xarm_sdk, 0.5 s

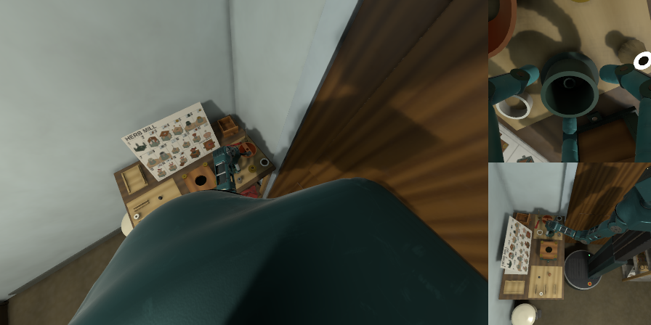R 461 -204 858, 0 0 -100, -52 85 0, 77, tips 0 -47 152, 40 23 152, -40 23 152. Base. Camera 83 -35 1702, 38 -25 -89, -55 -84 0
arm.set_servo_cartesian([461.4, -203.5, 858.3, -180.0, 0.3, -148.6])
arm.set_gripper_position(440)
arm.move_thumb(0.0, -47.1, 152.0)
arm.move_index(40.1, 23.2, 152.4)
arm.move_middle(-40.1, 23.2, 152.5)
base.move(0.0, 0.0, 0.0)

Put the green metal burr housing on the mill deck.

arm.set_servo_cartesian([462.0, -203.6, 855.8, -179.8, 0.4, -148.6])
arm.set_gripper_position(334)
arm.move_thumb(0.0, -39.1, 152.0)
arm.move_index(32.6, 18.7, 152.4)
arm.move_middle(-32.6, 18.7, 152.5)
base.move(0.1, 0.0, 0.0)
